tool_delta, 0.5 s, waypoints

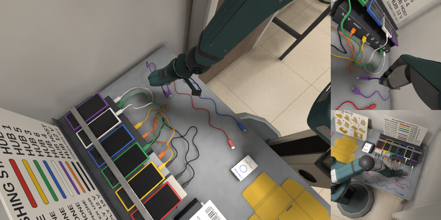R -50 610 308, -6 95 29, -99 -2 -13, 0, tips 16 40 124, 18 50 125, 6 45 62. Base. Camera 719, -5 95 31, 100 5 0

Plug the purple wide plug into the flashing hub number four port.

R563456490490480469500t500517493i502484492m500499500
